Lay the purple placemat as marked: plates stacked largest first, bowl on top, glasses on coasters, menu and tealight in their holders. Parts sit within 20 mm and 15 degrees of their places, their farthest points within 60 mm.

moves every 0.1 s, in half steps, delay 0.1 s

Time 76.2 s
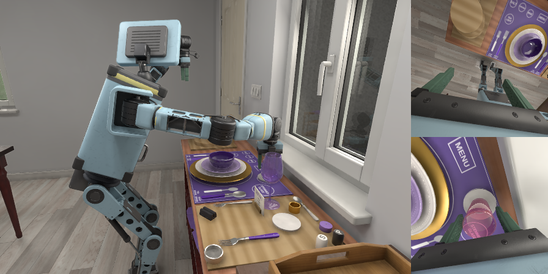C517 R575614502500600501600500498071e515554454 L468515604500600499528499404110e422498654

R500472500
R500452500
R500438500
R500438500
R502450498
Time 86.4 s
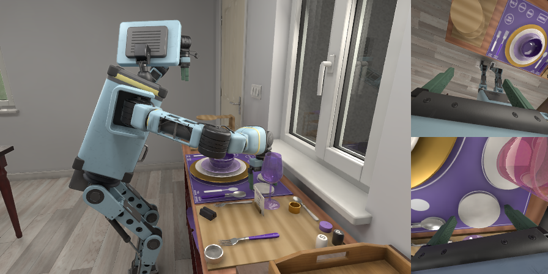C517 R564622476504599488596500529108e507555429 L468515604500600499528499404110e422498654

R499398494506502499500
R499396487511504498500
R499408477516506500500
R499430469523508499500
R497446460529510500500
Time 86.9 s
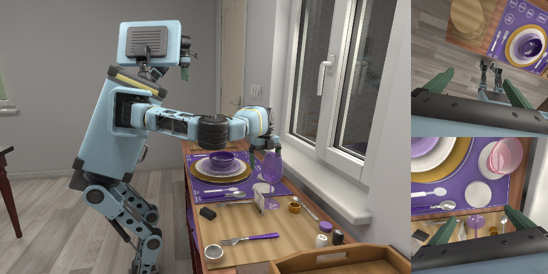C517 R564596472505600498597496525108e504546419 L468515604500600499528499404110e422498654

R498454454533512499500
R499460451535512500500
R497466450535512500500
R496472452536512502500
R496474452536510502500
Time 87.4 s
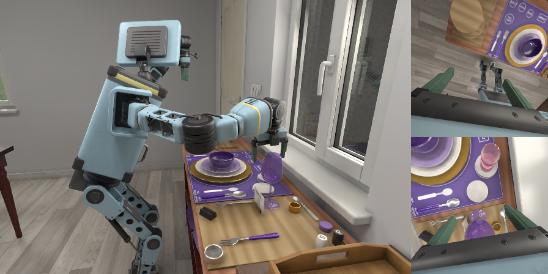C517 R563584460507596529599489512108e492545405 L468515604500600499528499404110e422498654

R496478452536510502500
R497482450536512504500
R497486450536510506500
R497490450536510506497
R499496451536510506500
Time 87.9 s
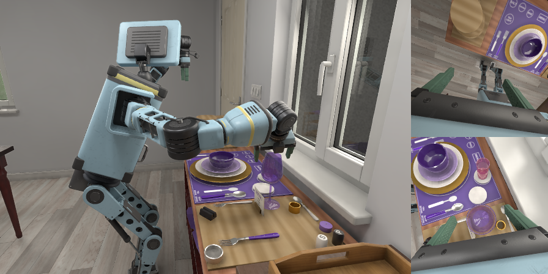C517 R562579446508581559600491499108e482545397 L468515604500600499528499404110e422498654

R497500450536508506500
R496506452534508505500
R497512458529506507500
R498518471521504505500
R500522484514502503500
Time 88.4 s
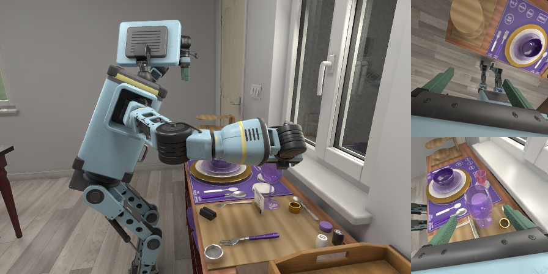C517 R562580434509559580599499490105e480548395 L468515604501600499528499404110e422498654

R499516494
hold
R500500500
hold
R500502502
R501510515
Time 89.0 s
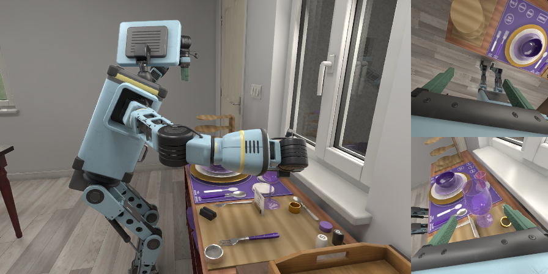C517 R561583432509556582599500490105e480549395 L468515604500600499528499404110e422498654

R504518530
R505526540e503498503
R504532546e505500503
R504532546e503510505
R504532546
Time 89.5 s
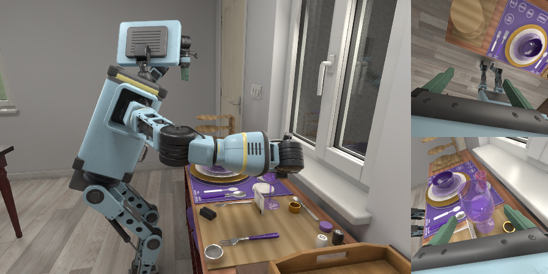C517 R562589442508556582599500490105e481550396 L468515604500600499528499404110e422498653

R504526538
R504522530
R502512517
hold
hold
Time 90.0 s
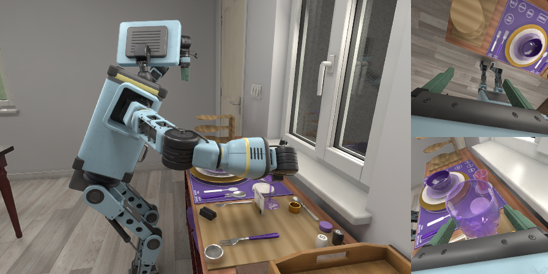C517 R563595450508556582599500490105e482552398 L468515604500600499528499404110e422498653

R500500498500500500463
hold
R500500500
hold
hold
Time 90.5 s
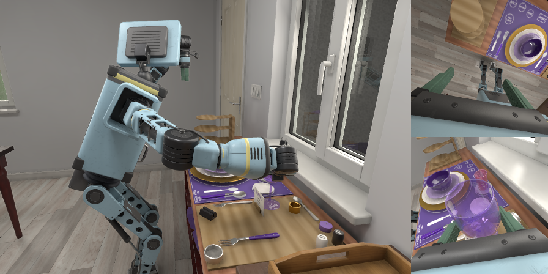C517 R563595449508556582599500490078e482552398 L468515604500600499528499404110e422498654

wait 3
R500484502
R501466506
R500456527
R501458551
R503468577
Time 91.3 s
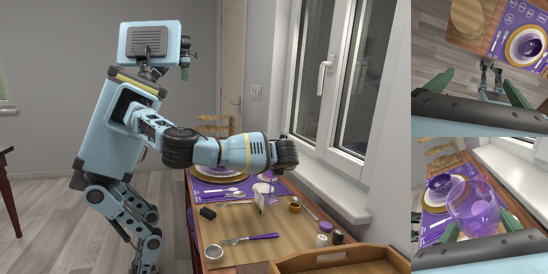C517 R563588453508557582599500489078e482550397 L468515604500600499528499404110e422498653

R504482591
R503496595
R503506587
R503522562
R501534533
